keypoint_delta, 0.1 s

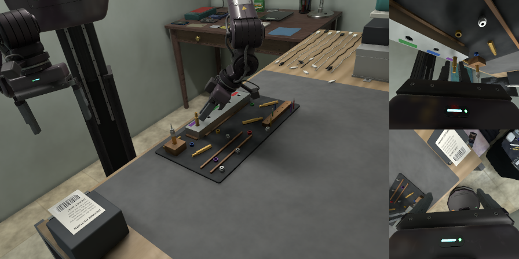R -348 318 594, 12 99 -13, -98 10 -15, 110. L -34 467 809, -62 78 9, -15 0 -99, 20. Base. Camera 539, -7 54 84, 99 13 0

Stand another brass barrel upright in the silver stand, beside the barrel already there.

R500500500 L534498512502500488495500488 B500500500
